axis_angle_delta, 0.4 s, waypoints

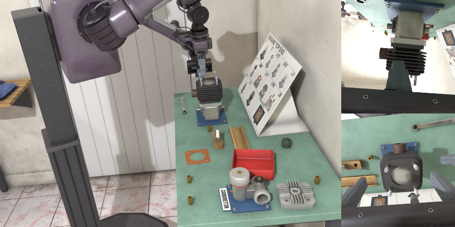R 477 -12 229, 0 0 -100, 40 91 0, 110. L 527 100 129, -39 -88 -26, 91 -41 -1, 0. Base. Camera -132 -1219 755, 31 83 -47, 91 -41 -11

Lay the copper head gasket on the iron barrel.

right position: -0.9 0.2 0.4; rotation: -0.18 -0.98 0.07 0.6
left position: -0.9 0.1 0.5; rotation: -0.23 -0.97 0.07 0.5; gripper: 0.0
base: -3.5 0.4 0.0
